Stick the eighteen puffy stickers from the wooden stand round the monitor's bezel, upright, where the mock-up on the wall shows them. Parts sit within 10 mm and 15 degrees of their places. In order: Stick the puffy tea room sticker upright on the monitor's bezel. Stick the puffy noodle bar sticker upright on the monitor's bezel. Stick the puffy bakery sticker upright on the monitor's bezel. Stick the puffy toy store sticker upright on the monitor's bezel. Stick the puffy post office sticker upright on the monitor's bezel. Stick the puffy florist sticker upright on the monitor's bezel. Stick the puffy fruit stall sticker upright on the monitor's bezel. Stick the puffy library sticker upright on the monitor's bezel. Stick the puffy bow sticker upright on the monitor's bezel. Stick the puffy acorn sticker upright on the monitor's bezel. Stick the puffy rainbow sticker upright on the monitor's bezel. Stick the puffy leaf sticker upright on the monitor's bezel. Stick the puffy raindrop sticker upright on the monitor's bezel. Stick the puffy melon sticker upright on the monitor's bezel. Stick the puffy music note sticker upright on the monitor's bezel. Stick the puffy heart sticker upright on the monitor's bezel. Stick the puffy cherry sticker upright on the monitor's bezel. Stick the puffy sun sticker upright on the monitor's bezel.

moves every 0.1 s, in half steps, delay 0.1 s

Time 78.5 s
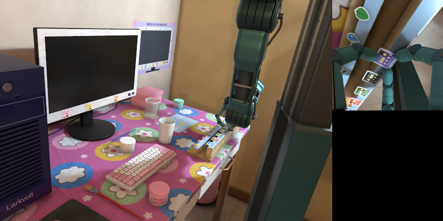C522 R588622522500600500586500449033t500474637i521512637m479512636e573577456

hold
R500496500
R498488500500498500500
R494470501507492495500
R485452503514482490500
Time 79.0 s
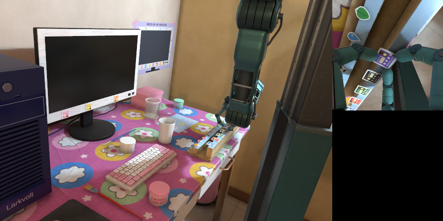C522 R587620522501600501587500450033t500474637i521512636m479512636e573577455

R460444507519470485500
R435444510526462482500
R414456513528456483500
R402470514530454483500
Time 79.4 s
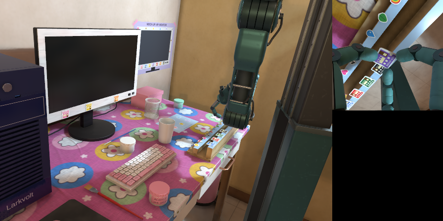C522 R577608525510598519596496472033t500474637i521512636m479512636e568578451

R396480513529454485500
R394482513531456485500
R394484511531456487500
R393486507533454488500
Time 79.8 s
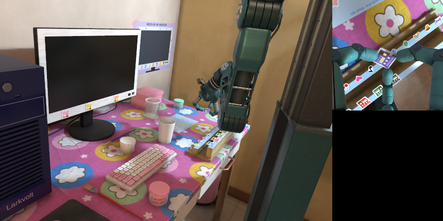C522 R554603529511589544599486503033t500474637i521512636m479512636e564579444

R393486505533454488500
R394486501532456490500
R395486497534456490500
R398488491537456489500
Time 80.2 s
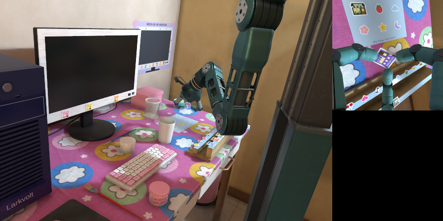C522 R531600530500575567591472531033t500474637i521512636m479512636e563580439

R399488487537456489500
R397486483536456490500
R398486479536458490500
R398486477537458489500
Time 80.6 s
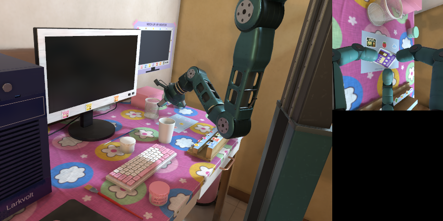C522 R508596527481554582574453548033t500474637i521512636m479512636e564580436

R401484473537458489500
R402484470539458489500
R403486466539460487500
R403486464539460487500
